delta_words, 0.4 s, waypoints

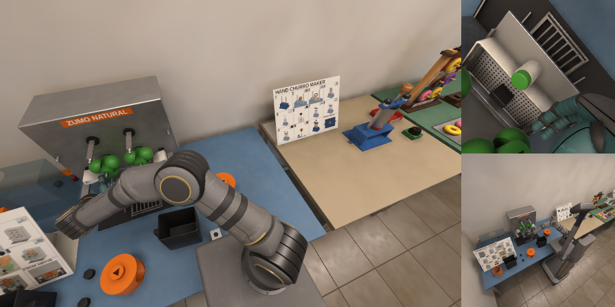R -428 545 330, -38 -1 93, -1 100 0, 53, tips 13 7 105, 18 72 106, 4 72 105. Base. Camera 785, 0 77 64, 100 0 0

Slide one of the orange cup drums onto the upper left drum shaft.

R left 1 near 1 tipaway 0t500500500i500500500m500500500 B462562499
